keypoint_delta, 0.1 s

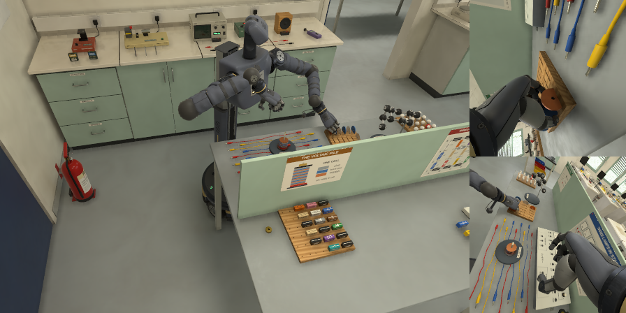R 203 889 1238, 1 99 11, 99 0 -13, 40, tips 15 9 116, 15 85 117, 7 43 74, -10 40 66, -22 39 60. L 648 1202 1476, 69 72 8, -12 0 99, 30, tips 15 -14 125, 15 -76 125, 6 -44 74, -10 -40 66, -21 -39 59. Base. Camera 1238, 2 70 71, 100 -3 0

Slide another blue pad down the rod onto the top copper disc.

R500500500495500500504500499t500500500i500501501m500500500r500500500l500500500 L500500500502500485498500516t501492499i501508499m500500497r500500497l501500497 B500500500
